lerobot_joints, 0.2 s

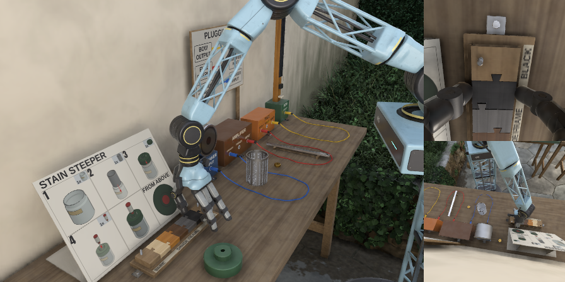R joints 2 58 24 95 -33 36 -120, 730 190 40, -3 2 -100, -94 35 4, 53, tips 0 -40 176, 30 108 171, 0 37 178, -30 95 176. Torso joints 650. Camera 452 1069 690, 21 -89 -40, -97 -22 -3
{"j1.pos": 2.0, "j2.pos": 57.9, "j3.pos": 24.2, "j4.pos": 94.8, "j5.pos": -33.2, "j6.pos": 36.1, "j7.pos": -119.7, "grip.pos": 35, "thumb_x.pos": 0.0, "thumb_y.pos": -40.0, "thumb_z.pos": 175.7, "index_x.pos": 30.3, "index_y.pos": 107.6, "index_z.pos": 170.6, "middle_x.pos": 0.0, "middle_y.pos": 36.5, "middle_z.pos": 178.3, "ring_x.pos": -30.3, "ring_y.pos": 94.7, "ring_z.pos": 176.1, "t1.pos": 650.3}

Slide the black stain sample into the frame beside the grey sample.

{"j1.pos": 2.1, "j2.pos": 57.7, "j3.pos": 24.3, "j4.pos": 94.8, "j5.pos": -33.1, "j6.pos": 36.3, "j7.pos": -119.8, "grip.pos": 35, "thumb_x.pos": 0.0, "thumb_y.pos": -41.0, "thumb_z.pos": 175.7, "index_x.pos": 30.3, "index_y.pos": 107.8, "index_z.pos": 170.6, "middle_x.pos": 0.0, "middle_y.pos": 36.0, "middle_z.pos": 178.0, "ring_x.pos": -30.3, "ring_y.pos": 94.5, "ring_z.pos": 176.2, "t1.pos": 650.3}
